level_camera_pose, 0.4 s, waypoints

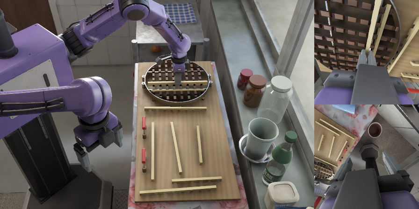R -147 683 474, 0 100 0, -69 0 -73, 94. L 86 997 1094, 0 100 0, 2 0 -100, 9. Base. Camera 1074, -1 73 69, 100 1 0
R463671369500600500431500427094 L521749524500600500502500400009 B500500500

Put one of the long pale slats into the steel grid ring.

R463671368 L521752524500600500502500400000
